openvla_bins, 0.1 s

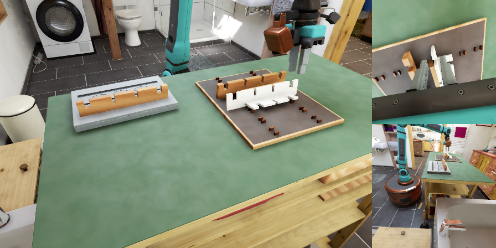R 330 -165 697, 6 88 47, 35 42 -84, 24. Base. Camera 1253, 0 -79 -62

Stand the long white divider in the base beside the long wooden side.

128 128 128 128 128 128 56 128 128 128
